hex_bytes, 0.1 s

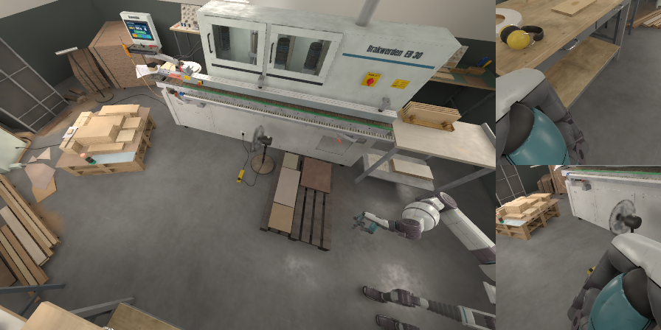R 675 1057 229, -61 74 -27, -38 2 92, 0, tips 29 54 100, 26 59 154, 9 55 93. L 503 1057 -266, -14 87 47, 84 -15 53, 0, tips 30 -55 100, 26 -60 154, 9 -55 93. Base. Camera 2154, 1 84 54, 100 -1 0

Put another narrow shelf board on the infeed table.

800800800800800800FFF800800800800800800800800800800800800800800800FFF8008008008008008008008008009108007FF
